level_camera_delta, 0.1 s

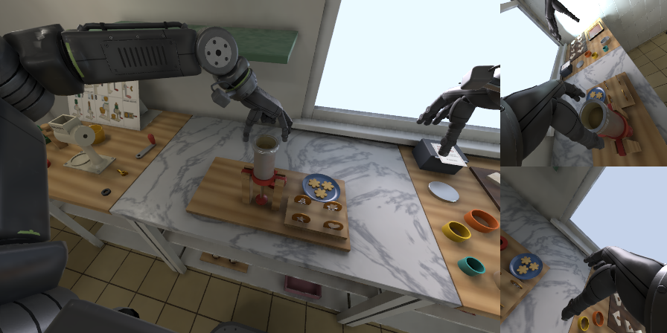R 344 220 300, 0 100 0, 25 0 97, 81, tips 13 -10 103, 18 89 104, 3 90 105, -11 90 102, -24 88 86. L 36 276 364, -1 100 0, -100 -1 -9, 78, tips 13 6 104, 20 -84 105, 5 -85 105, -8 -34 52, -18 -33 47. Base. Head 14 46. Camera 1359, 0 72 70, 100 0 0

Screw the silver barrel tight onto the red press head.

R500500500500500500500 L501499499500442498497t500499500i501501500m501502500r500500502l500500500 B500500500
